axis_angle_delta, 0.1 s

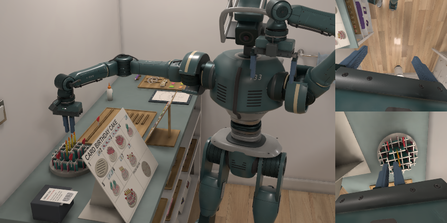R 368 -632 202, -1 -1 -100, 26 -97 1, 13. L 314 161 540, 0 0 -100, 0 100 0, 110. Base. Camera 1588 440 1001, -81 -41 -42, -45 89 -1

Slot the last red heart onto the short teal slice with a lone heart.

right position: -4.5 -1.7 2.7; rotation: 0.72 0.05 -0.69 0.7
left position: 0.0 0.0 0.0
base: 0.0 0.0 0.0
